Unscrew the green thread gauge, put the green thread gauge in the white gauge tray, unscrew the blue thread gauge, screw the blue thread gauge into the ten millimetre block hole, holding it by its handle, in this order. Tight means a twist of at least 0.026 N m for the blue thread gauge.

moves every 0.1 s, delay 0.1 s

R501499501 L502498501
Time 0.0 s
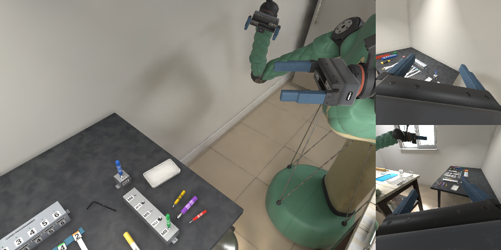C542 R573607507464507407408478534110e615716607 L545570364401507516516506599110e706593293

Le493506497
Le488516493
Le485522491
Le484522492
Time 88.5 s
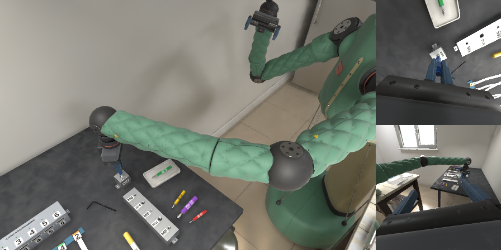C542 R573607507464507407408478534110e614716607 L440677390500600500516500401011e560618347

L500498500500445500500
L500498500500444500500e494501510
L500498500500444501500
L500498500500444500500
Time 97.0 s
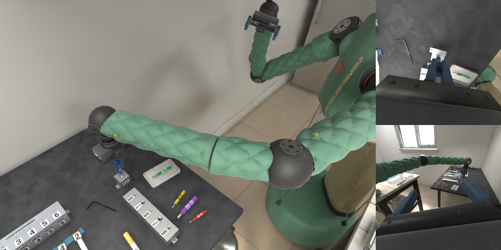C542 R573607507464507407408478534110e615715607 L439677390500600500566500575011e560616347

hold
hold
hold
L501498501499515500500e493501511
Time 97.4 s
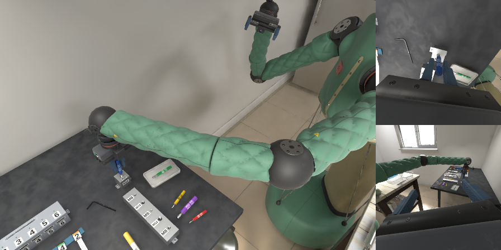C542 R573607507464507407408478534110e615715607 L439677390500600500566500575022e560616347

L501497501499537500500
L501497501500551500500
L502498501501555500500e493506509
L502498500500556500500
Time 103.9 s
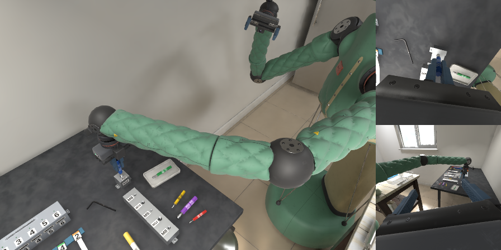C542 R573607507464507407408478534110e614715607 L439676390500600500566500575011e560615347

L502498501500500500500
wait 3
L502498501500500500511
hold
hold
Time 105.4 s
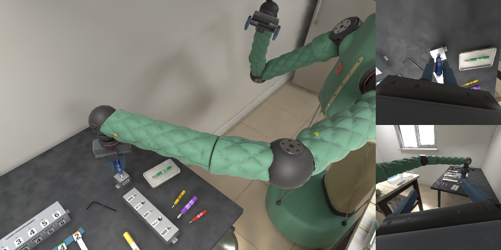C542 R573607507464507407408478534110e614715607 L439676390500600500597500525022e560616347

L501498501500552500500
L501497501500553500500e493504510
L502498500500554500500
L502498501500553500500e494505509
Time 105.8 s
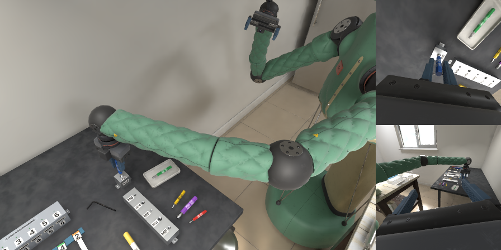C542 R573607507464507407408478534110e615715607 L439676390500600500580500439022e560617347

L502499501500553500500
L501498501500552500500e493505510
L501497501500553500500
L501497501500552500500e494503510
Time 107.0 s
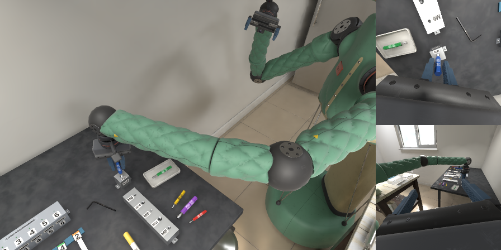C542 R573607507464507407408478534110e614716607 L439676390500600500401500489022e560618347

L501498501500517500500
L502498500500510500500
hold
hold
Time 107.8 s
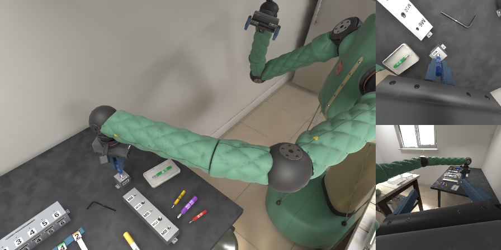C542 R573607507464507407408478534110e614715607 L439676390500600500402500520011e560619347

L501497501500497500500
L501497501500479500500e494499510
L501497501500458500500
L501497501500447500500
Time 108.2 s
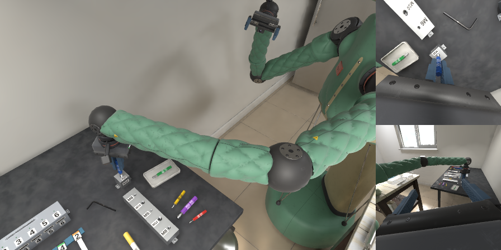C542 R573607507464507407408478534110e614715607 L440676390500600500400500507011e560618347

L501497501500444500500e493503510
L501497501500443500500
L501497501500443501500e492500510
L500497501500443500500
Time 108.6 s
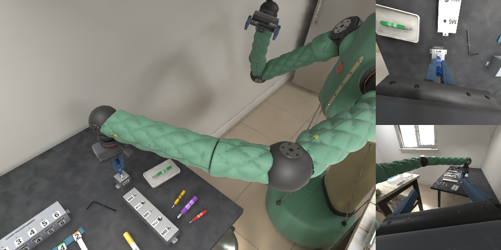C542 R573607507464507407408478534110e615715607 L440676390500600500419500441011e560618347

L500497501500443500500
L500497501500445501500e494502509
L500497501500444501500
L500497501500444501500e494501509
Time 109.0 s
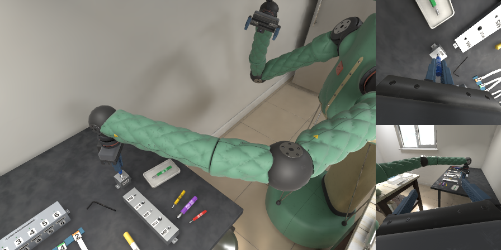C542 R573607507464507407408478534110e614715607 L440676390500600500501500400011e560618347

L500497500500444501500
L500497500500443501500e494500509
L500497500500443500500
L500497500499443500500
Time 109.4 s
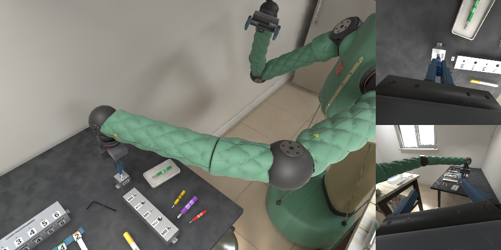C542 R573607507464507407408478534110e614715607 L440676390500600500574500433011e560617347

L500497500499444501500e494501509
L501497500500454501500
L501497500500465500500
L501497500499480500500
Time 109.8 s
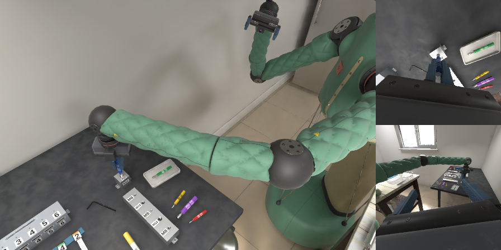C542 R573607507464507407408478534110e614715607 L440676390500600500600500505011e560616347

L501497500500492500500
hold
hold
L502498501
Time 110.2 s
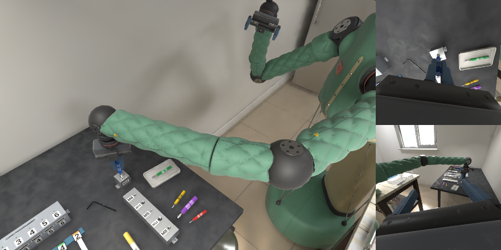C542 R573607507464507407408478534110e615715607 L439676390500600500597500523011e560617347

hold
hold
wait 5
L502498501500500500511
hold
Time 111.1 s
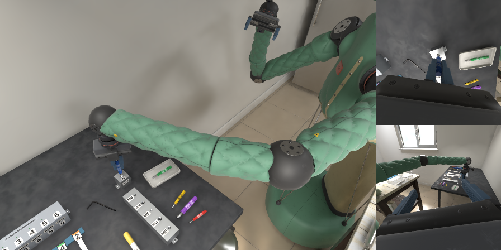C542 R573607507464507407408478534110e615715607 L440676390500600500597500523011e560617347

hold
hold
L501497501500504500500
L501497501499521500500
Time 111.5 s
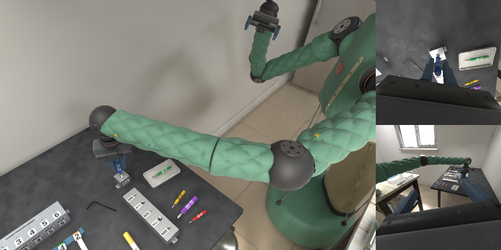C542 R573607507464507407408478534110e615715607 L440676390500600500597500522022e560617347

L500497500499540500500
L501498500500548500500e493503510
L501499500500550500500
L501498501500551500500
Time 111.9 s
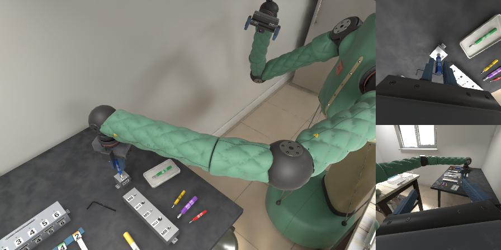C542 R573607507464507407408478534110e615715607 L439676390500600500594500465022e560617347

L502498502500550500500e492506510
L502498501500549500500
L502498500500550500500e492504510
L501498500500550500500
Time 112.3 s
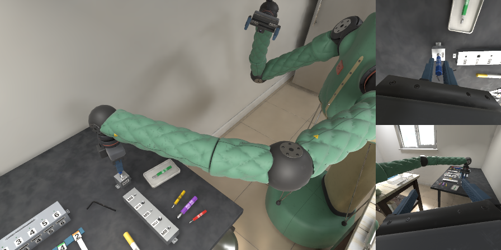C542 R573607507464507407408478534110e615715607 L439676390500600500553500415022e560618347

L501497501500547500500
L502498501500538500500e494503509
L502498501500527500500
L501497501500516500500
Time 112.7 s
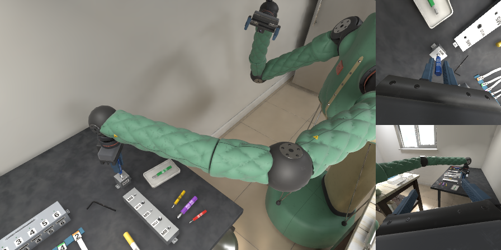C542 R573607507464507407408478534110e615715607 L439676390500600500483500401022e560618347

L501498501499509500500
L501498501499504500500
hold
hold
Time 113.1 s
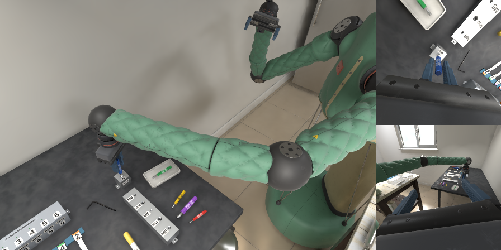C542 R573607507464507407408478534110e615715607 L439676390500600500471500404022e560618347

L502498501500499500486
hold
hold
hold
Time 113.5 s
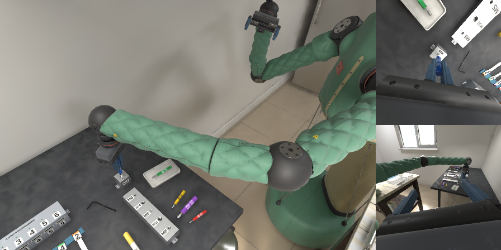C542 R573607507464507407408478534110e615715607 L439676390500600500471500404011e560618347

L501497501500497501500
L501497501500477501500
L501497500500456500500e494501510
L501497501500446500500
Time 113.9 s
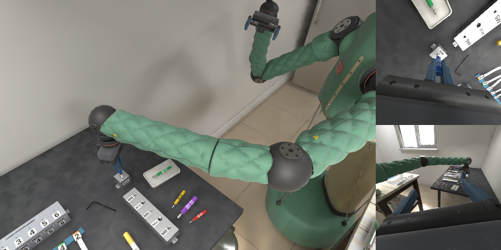C542 R573607507464507407408478534110e615715607 L439676390500600500494500400011e560618347

L501497501500444501500
L501497501500443501500e493502509
L501497501500444500500
L501497501500445500500e494500510
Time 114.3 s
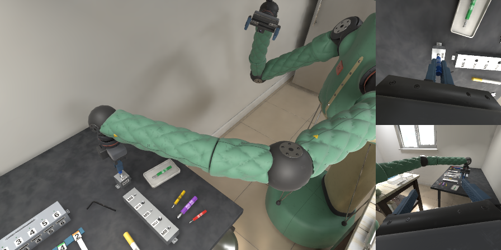C542 R573607507464507407408478534110e615715607 L439676390500600500563500422011e560618347

L501497501500444500500
L501497501499444500500
L501497501499445500500e494503510
L501497501500445500500
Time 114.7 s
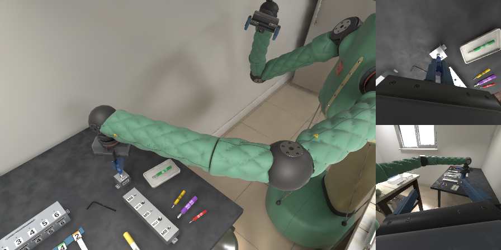C542 R573607507464507407408478534110e614715607 L439676390500600500600500503011e560617347

L501496501500445500500e494499510
L501496501500456501500
L501495501499468501500
L501497500500484500500
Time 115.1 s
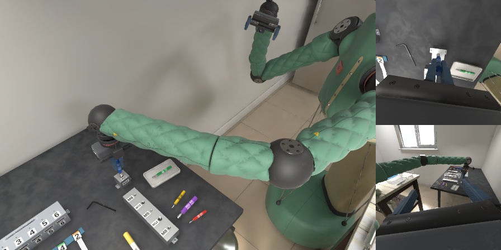C542 R573607507464507407408478534110e615715607 L439675390500600500572500569011e560616347

L501497501500495500500
hold
L502497501
hold
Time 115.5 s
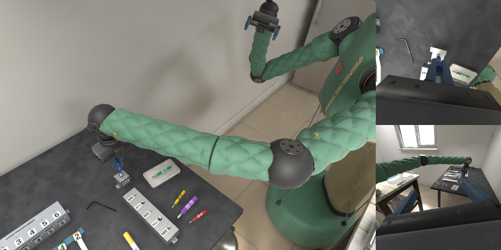C542 R573607507464507407408478534110e615715607 L439675390500600500566500575011e560616347

L502495501
L502492500
L503486498
L506482495
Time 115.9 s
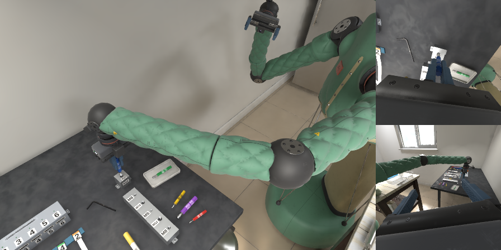C542 R573607507464507407408478534110e615715607 L440673390500600500566500575011e560615347

L514484488
L521489480e511499485
L526494473e516499479
L528497472e517503478
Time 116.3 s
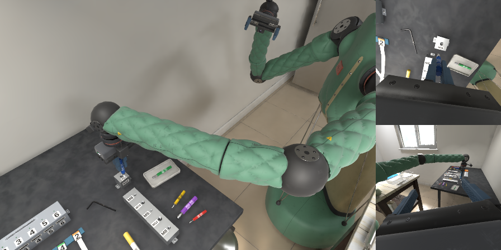C542 R573607507464507407408478534110e615715607 L444668384500600500566500575011e565613340

L527500472e518505479
L526501474500501500500e517503481
L523501478e513505485
L519502482e510506489
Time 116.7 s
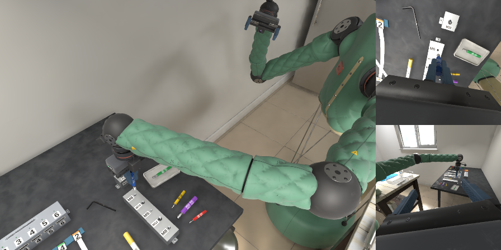C542 R573607507464507407408478534110e615715607 L456669371499600500567501575011e575613328

L514505487e506504494
L510506491e502504498
L506505496500500499500e498506502
L503503499
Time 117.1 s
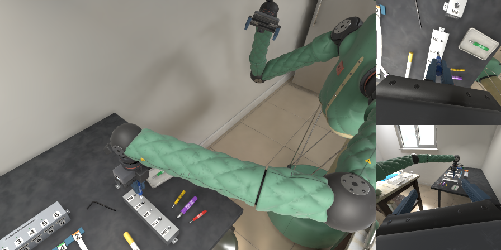C542 R573607507464507407408478534110e615716607 L461672365500600500567500575011e581615322

L501501501
hold
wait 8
L501498502
hold
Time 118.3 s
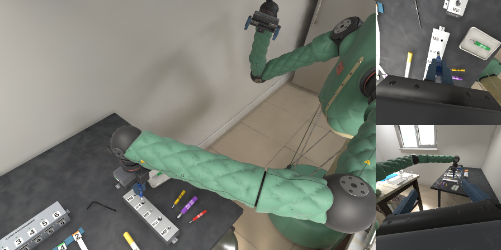C542 R573607507464507407408478534110e615715607 L461673365500600500567500575011e581615322

hold
hold
L502500501
L502503501
L502506501
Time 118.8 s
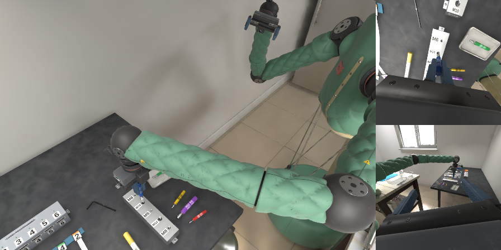C542 R573607507464507407408478534110e615715607 L461673365500600500567500575011e581616322

L501507501
L501505501500500501500
L501503501
L502502501
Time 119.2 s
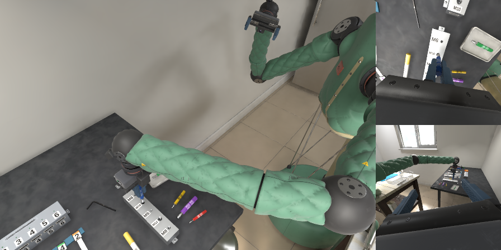C542 R573607507464507407408478534110e615715607 L461677365500600500567500575011e581617321

L501502501
L501501501
L501501501
L501501502
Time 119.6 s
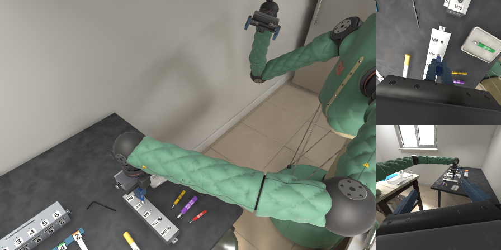C542 R573607507464507407408478534110e615715607 L462678365499600500567500575011e582618321

hold
hold
L501501502500523500500
L502501502500547500500e492503506
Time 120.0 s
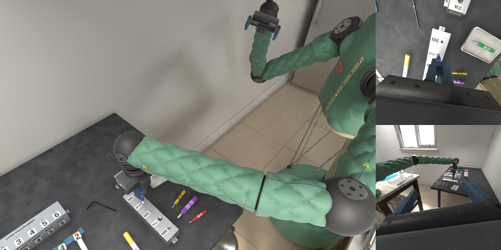C542 R573607507464507407408478534110e615716607 L462678365499600500567500575011e582618321

L502501502499556500500
L502501502499556500500e493502506
L502501502499556500500
L502501501499557500500
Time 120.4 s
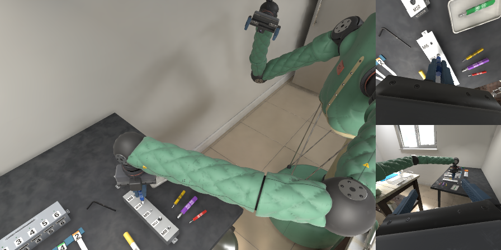C542 R573607507464507407408478534110e615716607 L462678365500600500600500498011e582618321

L502501501500556500500e495503505
L502501501500556500500
L502501501499556500500
L502501501500554500500e495501505
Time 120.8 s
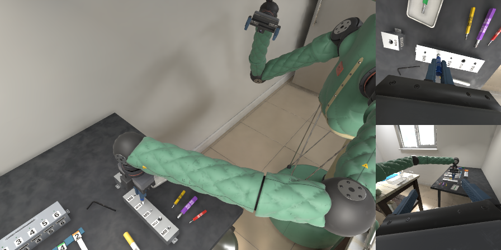C542 R573607507464507407408478534110e614716607 L462678365500600500566500425011e581619321

L501501501500554500500
L501500500499554500500
L501500500500553500500e495503505
L501500500500555500500
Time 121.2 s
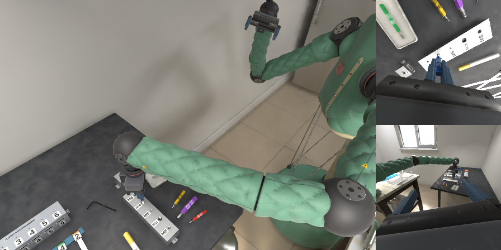C542 R573607507464507407408478534110e614716607 L462679365500600500493500400011e581619321

L501500500500555501500
L501500500500556501500e494503505
L500500500500556500500
L500500500500557500500
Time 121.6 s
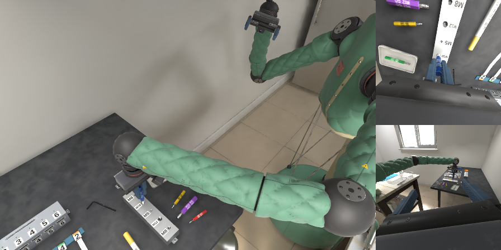C542 R573607507464507407408478534110e615715607 L462679365500600500422500438011e581619321

L500500500500556501500e494504505
L500500500500556500500
L500500501500557500500e494502506
L500500501500557501500
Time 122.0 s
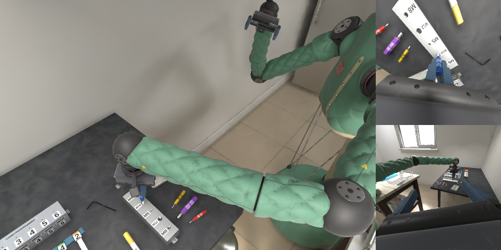C542 R573607507464507407408478534110e615715607 L462679365500600500401500517011e581620322

L500499501500555500500e494501506
L500499501500555500500
L500499501500556500500
L500499502500556500500e494502506
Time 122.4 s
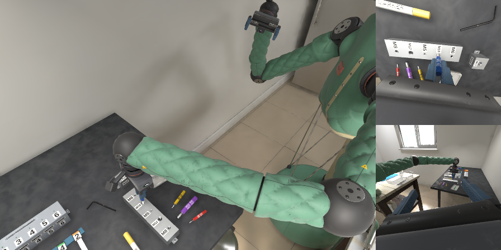C542 R573607507464507407408478534110e615716607 L462679365500600500445500584011e581620322

L500499502500550501500
L500499502500540500500
L500499502500525500500
L500499502500510501500
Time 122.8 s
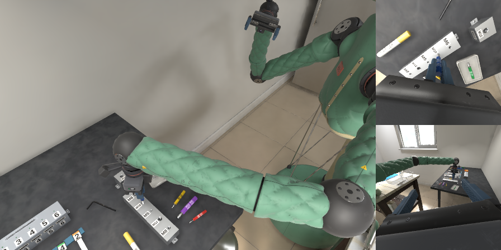C542 R573607507464507407408478534110e614716607 L462679365500600500509500600011e581620322

hold
hold
L501498501500500500500
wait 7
L502498501500500500511
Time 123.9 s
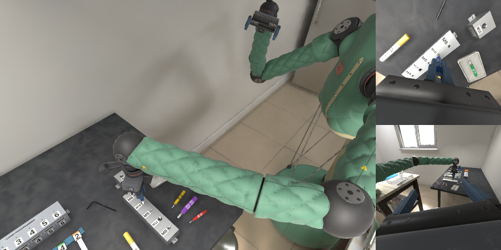C542 R573607507464507407408478534110e614716607 L462679365500600500513500599011e581620321

hold
hold
hold
L501497501500499500500
L500498501500481500500
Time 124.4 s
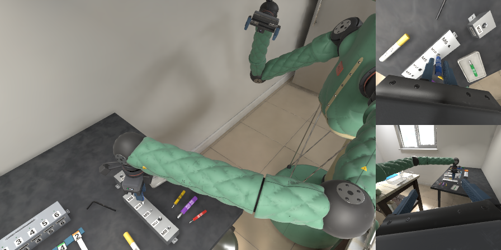C542 R573607507464507407408478534110e614716607 L462679365500600500513500599022e582620321

L500499502500459500500
L500499501500448500500e492502507
L501498500500444500500
L501497500500444501500e494500505
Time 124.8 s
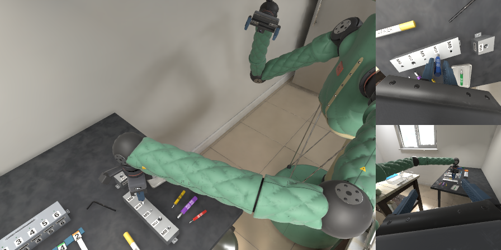C542 R573607507464507407408478534110e614716607 L461679365500600500465500594022e581621322

L502498500499443500500
L502497501500444500500e493501506
L501499501500444500500
L501498500500445500500e494499506
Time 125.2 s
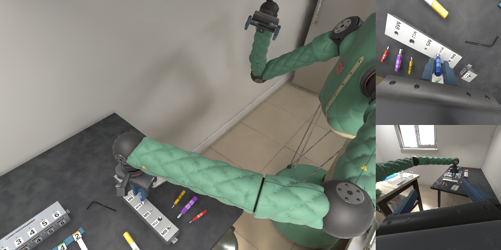C542 R573607507464507407408478534110e615715607 L462679365500600500406500535022e581620321

L502498501500444500500
L502496501500444500500
L501497501500444500500e494500506
L501498501500444500500
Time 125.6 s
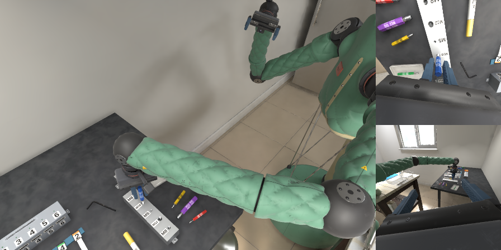C542 R573607507464507407408478534110e614716607 L462679365500600500411500455022e582620321

L501498501500446500500
L502498501500445500500e493501506
L502498501500444500500
L501497501500443500500
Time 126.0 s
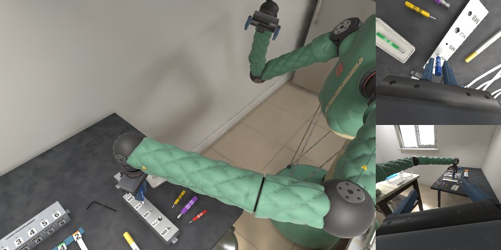C542 R573607507464507407408478534110e614716607 L462679365500600500473500404022e582619321

L501498501500445500500e493503506
L501498501500444500500
L501498501500444500500e492499507
L502499501500445500500
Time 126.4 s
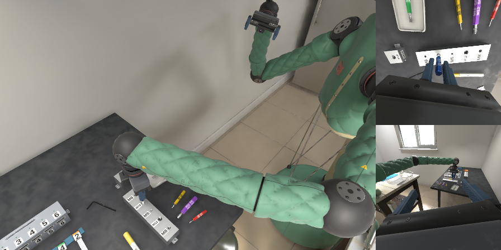C542 R573607507464507407408478534110e615715607 L461679365500600500555500417022e581619321

L501497501500444501500
L501497501500445501500e494501505
L501498501500445500500
L501498501500456500500
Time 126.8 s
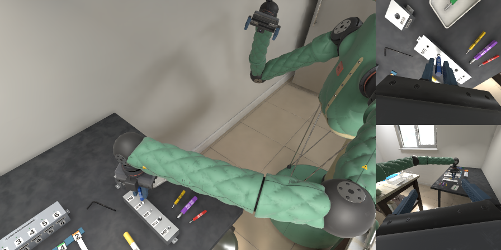C542 R573607507464507407408478534110e615715607 L462679365500600500599500485022e582619321

L502499501500470500500e493502506
L502498501500483500500
L501497501500490500500
L501497501500495500500
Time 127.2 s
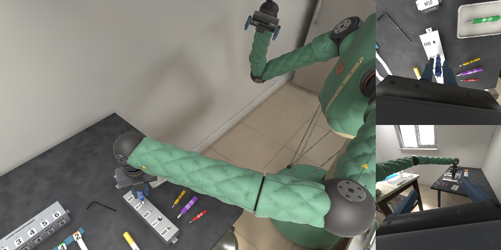C542 R573607507464507407408478534110e615715607 L462679365500600500594500533022e581619321

hold
hold
L501498500500500500486
hold
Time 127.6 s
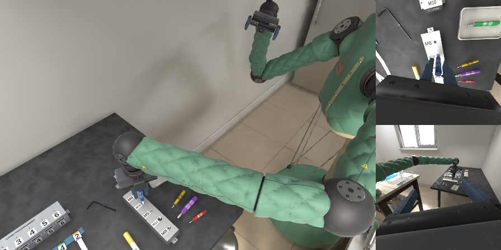C542 R573607507464507407408478534110e615715607 L462679365500600500593500538022e581619321

hold
hold
L501498501500509501500
L501498501500530501500e495501505
